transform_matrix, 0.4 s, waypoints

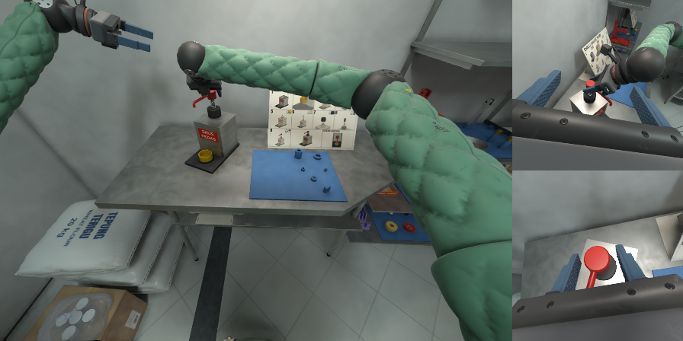R 888 212 271, 71 2 -70, 3 -100 0, 56. L 812 361 453, 33 -89 -32, -94 -31 -13, 110. Base. Camera 148 9 541, 74 2 -68, 4 -100 0
right matrix: 0.704 0.033 0.709 0.888 0.025 -0.999 0.022 0.212 0.709 0.002 -0.705 0.271; gripper: 0.056
left matrix: -0.015 -0.943 0.334 0.812 -0.348 -0.308 -0.886 0.361 0.938 -0.129 -0.323 0.453; gripper: 0.110
base: 0.000 0.000 0.000

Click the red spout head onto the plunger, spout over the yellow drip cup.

right matrix: 0.700 0.042 0.713 0.867 0.032 -0.999 0.026 0.212 0.713 0.005 -0.701 0.305; gripper: 0.066
left matrix: -0.016 -0.942 0.334 0.812 -0.349 -0.308 -0.885 0.361 0.937 -0.130 -0.324 0.454
base: -0.001 0.000 0.000
